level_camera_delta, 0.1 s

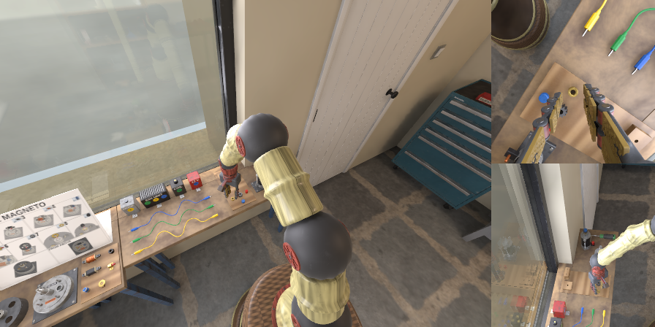R -69 892 540, 0 100 0, -91 1 42, 36. Camera 952, 0 76 65, 100 0 0

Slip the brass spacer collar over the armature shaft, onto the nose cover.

R502501502
